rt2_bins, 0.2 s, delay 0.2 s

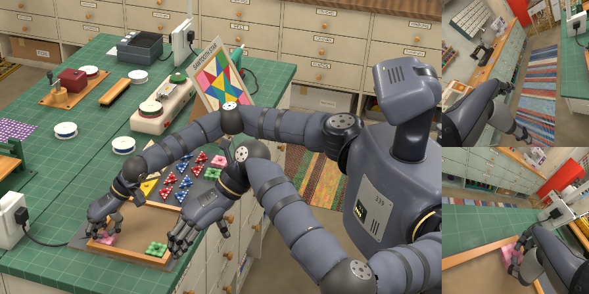R 678 -405 886, 0 0 -100, 100 1 0, 5, tips 17 32 107, 18 59 109, 7 45 62, -10 42 56, -22 42 51. L 536 -7 1171, 0 0 -100, -100 0 0, 96, tips 15 12 123, 21 -106 124, 4 -106 125, -13 -107 122, -28 -104 102. Camera 851 926 2064, -30 -78 -56, -94 35 1

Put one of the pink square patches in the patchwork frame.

0 128 128 128 128 128 128 225 128 129 127 127 129 127 128 128 129 128 128 128 128 127 129 128 128 128 128 128 128 0 128 128 128 128 128 128 128 128 128 128 128 128 128 128 128
